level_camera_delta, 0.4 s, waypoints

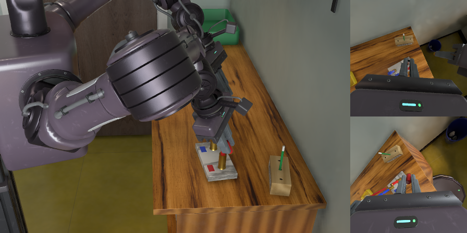R 125 549 760, 37 91 18, -44 34 -83, 13. L 132 485 893, 49 85 -21, -40 0 -92, 5. Base. Camera 740, 0 53 85, 100 -1 0

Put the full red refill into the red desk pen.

R500500500500500500487 L500511499500501500501
